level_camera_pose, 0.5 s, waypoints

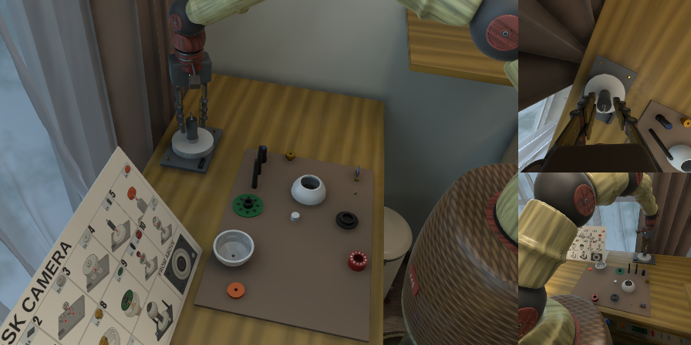R -122 732 940, -1 100 0, 96 1 27, 37. Camera 829, 4 69 72, 100 -6 0
R469683485499600500596501527037

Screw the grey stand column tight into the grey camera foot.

R469683485499600500517500598037
